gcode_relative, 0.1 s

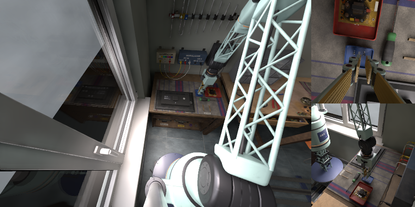R 763 -173 56, 0 0 -100, -100 -1 0, 15. Camera 49 217 882, 54 5 -84, 9 -100 0

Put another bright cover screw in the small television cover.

G91 G1 X-0.4 Y-0.1 Z-2.4 A0.0 B0.0 C0.5 S14.7
